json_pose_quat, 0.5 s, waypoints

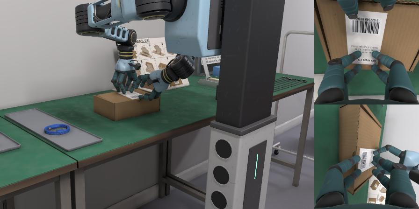R 367 -15 103, 83 13 -54, 53 8 84, 26, tips 19 -21 131, 19 21 131, -19 21 131, -19 -21 131. L 476 -18 88, 3 -1 -100, 4 100 0, 22, tips 19 19 131, 19 -19 131, -19 -19 131, -19 19 131. Base. Camera -608 901 426, 67 -69 -27, -71 -70 3
{"right": {"position": [0.367, -0.015, 0.103], "rotation": [0.313, 0.571, 0.666, 0.365], "gripper": 0.026, "thumb": [0.019, -0.021, 0.131], "index": [0.019, 0.021, 0.131], "middle": [-0.019, 0.021, 0.131], "ring": [-0.019, -0.021, 0.131]}, "left": {"position": [0.476, -0.018, 0.088], "rotation": [0.017, 0.021, 1.000, -0.003], "gripper": 0.022, "thumb": [0.019, 0.019, 0.131], "index": [0.019, -0.019, 0.131], "middle": [-0.019, -0.019, 0.131], "ring": [-0.019, 0.019, 0.131]}, "base": [0.000, 0.000, 0.000]}

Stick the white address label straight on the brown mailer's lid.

{"right": {"position": [0.383, -0.101, 0.128], "rotation": [0.209, 0.599, 0.732, 0.251], "gripper": 0.060, "thumb": [0.019, -0.038, 0.131], "index": [0.019, 0.038, 0.131], "middle": [-0.019, 0.038, 0.131], "ring": [-0.019, -0.038, 0.131]}, "left": {"position": [0.442, -0.020, 0.083], "rotation": [0.020, 0.042, 0.999, -0.005], "gripper": 0.033, "thumb": [0.018, 0.024, 0.133], "index": [0.019, -0.025, 0.133]}}
